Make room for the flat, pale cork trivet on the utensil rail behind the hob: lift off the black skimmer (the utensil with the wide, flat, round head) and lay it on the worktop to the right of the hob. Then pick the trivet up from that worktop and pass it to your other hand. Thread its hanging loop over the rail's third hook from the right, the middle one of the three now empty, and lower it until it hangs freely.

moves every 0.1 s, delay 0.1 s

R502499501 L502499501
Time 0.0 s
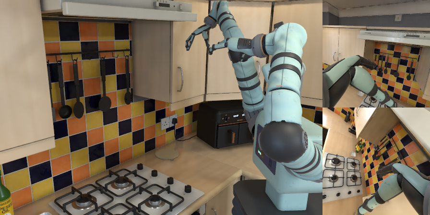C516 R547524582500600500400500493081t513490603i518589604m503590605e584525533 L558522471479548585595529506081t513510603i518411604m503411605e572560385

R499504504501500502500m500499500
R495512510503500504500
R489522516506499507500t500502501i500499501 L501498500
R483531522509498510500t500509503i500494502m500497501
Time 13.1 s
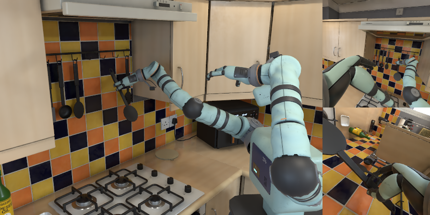C516 R450574586431543558435499424016t514525604i522553605m504554604e538588534 L557545471479549585595529507081t513510603i518411604m503411605e578580380

R501520500e492527499 L501521500e498521499
R502519500i496478490m500493497e492527499 L502520500e497520499
R502517500e493524500 L502517501e497518500
R502518501e492526500 L503518501e498519499
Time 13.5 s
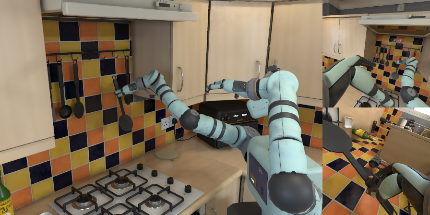C516 R450583586431543558435499424016t516525604i525553605m504554604e535600533 L557555471480549585596528507081t513510603i518411604m503411605e577588379

R503518501t506531485i490477489m500491497e491527500 L503518501e497520499
R503513500e492524501 L503514501500500501500e496518501
R503506500e493519503 L504509500e497513502
R504501501i497478490e496511503 L504503500e500506500
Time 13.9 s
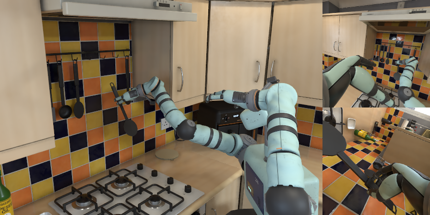C516 R450590586431543558435499424016t514525604i520554605m504554604e533608533 L557562472479549585596529507081t513510603i518411604m503411605e577594379

Ri499479491m500495498 L504499501
hold
Rt501530485i501480492
Rt498529486
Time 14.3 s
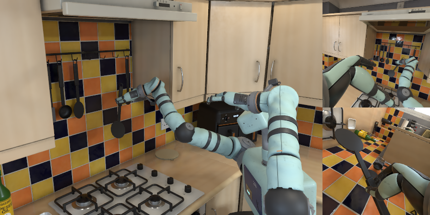C516 R451590586431542558435499424014t521527603i513555605m504551603e532611533 L558563472479548585595529507081t513510603i518411604m503411605e577595380

R500502501t496526488i504482494m501497499
R503510502498501500500t494521491i504485495m501499500
R508520502495503501500t493518493i503486496m501499500
R512533503492504501500t494516494i501485495m500498499
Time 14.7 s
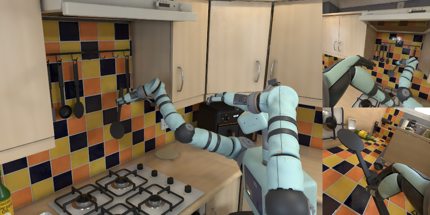C516 R452594587431544558434497425015t518528603i516557605m504554604e531614531 L558563471479548585595529507081t513510603i518411604m503411605e577595379

R515543505490505501500t497514495
R517548506488506501500t499513495
R517550506487507501500i500487496
R519549508487507500500m500496499
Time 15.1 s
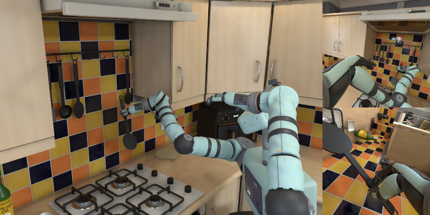C516 R458613589435551556429484431017t512526604i517555605m504555604e530626523 L558563471479548585595529507081t513510603i518411604m503411605e577595380

R522547510486507500500t502514496i500489497
R525545511485508499500e501516493
R527544512484508499500e501510495
R530541514483508499500e501497498
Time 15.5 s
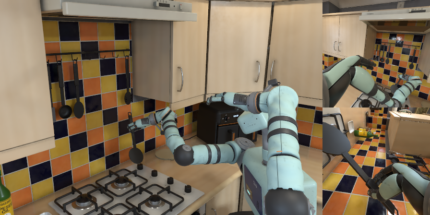C516 R468635593441563551422471445017t512525604i517555605m504555605e531633520 L558563471479548585595529507081t513510603i518411604m503411605e577595379

R532538516483508498500t503514496m500497499e501483502
R534535517483507497500i499490497e498484511
R537533518482506496500e494493519
R539529521483505496500e492496526
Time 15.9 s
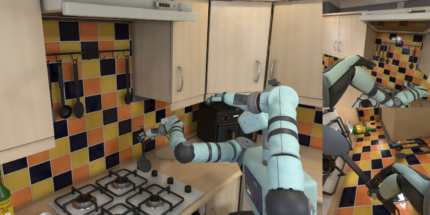C516 R483652600448576539416461463017t512525604i517555605m504555605e530628524 L558563471479548585595529507081t513510603i518411604m503411605e577595379

R541526523484504496500e492493534
R543523523485503495500e493492539
R544521524487501495500e496488548
R545518525488499495500e500481553
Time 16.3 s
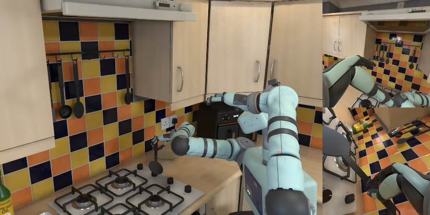C516 R498663608454585524412459476017t512525604i517555605m504555604e527626536 L558563472479548585595529507081t513510603i518411604m503411605e577595379

R545516525489497494500e507476559
R546515526491495493500e513475562
R546514526493493493500e520479561
R547513526495492493500e524485558
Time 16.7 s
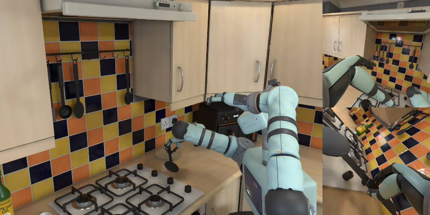C516 R517672619461592509410463479017t512525604i517555605m504555604e529615562 L558563472479548585595529507081t513510603i518411604m503411605e577595379

R546512526496490492500e527490553
R545511525498488491500
R545512525500487491500
R543511524501485491500
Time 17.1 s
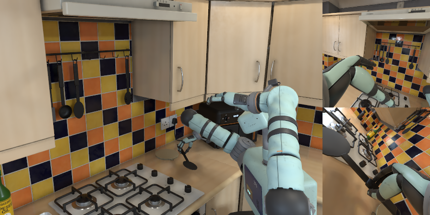C516 R538679630471596498410472466017t512525604i517555605m504555604e541610587 L558563472479548585595529506081t513510603i518411604m503411605e577595379

R541510522503485491500
R538510520504485491500
R535509519505484491500
R534509518505484491500
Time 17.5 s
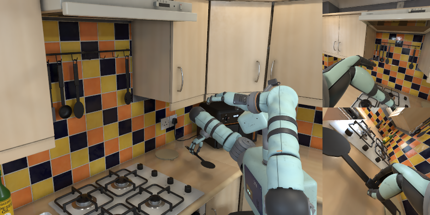C516 R558685642486599496419486443017t512525604i517555605m504555604e555612604 L558563472479549585595529506081t513510603i518411604m503411605e577595379

R533509517505485491500
R527507514504488493500
R519504510503491495500
R511501505502495497500
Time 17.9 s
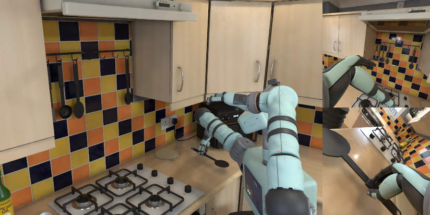C516 R571690650497600500432499426017t512525604i517555605m504555604e561616610 L558563472479549585595529506081t513510603i518411604m503411605e577595379

hold
hold
R501498499
R501499499
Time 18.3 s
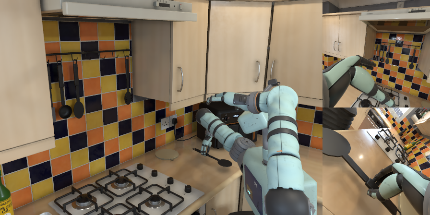C516 R572690651499600502434501424017t512525604i517555605m504555604e562616610 L558563472479549585595529507081t513510603i518411604m503411605e577596379

R501506501499500500500
R500515502497500499500
R500519503496500499500
R500518503496500499500
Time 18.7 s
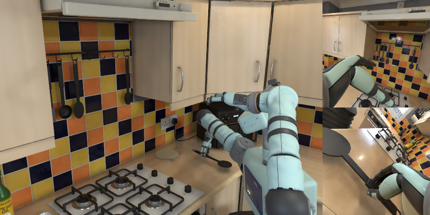C516 R572695652500600498435499424017t512525604i517555605m504555604e564620613 L558563472479549585595529507081t513510603i518411604m503411605e577595379

R501510502
hold
hold
hold
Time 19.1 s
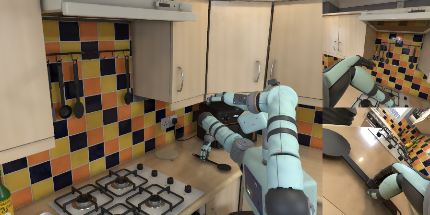C516 R572700653501600495434497425017t512525604i517555605m504555604e565623615 L558563472479549585595529507081t513510603i518411604m503411605e577596379

hold
R501499499
R501500499
R501501499
